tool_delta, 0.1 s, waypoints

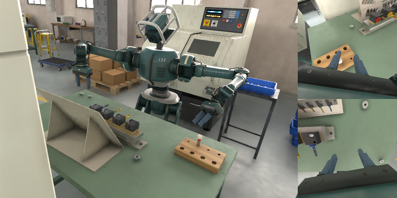R -371 449 1143, -1 100 0, -91 -1 42, 66. L 267 490 843, -67 61 -42, -30 29 91, 40. Base. Camera 631, 2 41 91, 100 -6 0

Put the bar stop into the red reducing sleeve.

R500499501501499500500 L447480510498506460500 B500500500
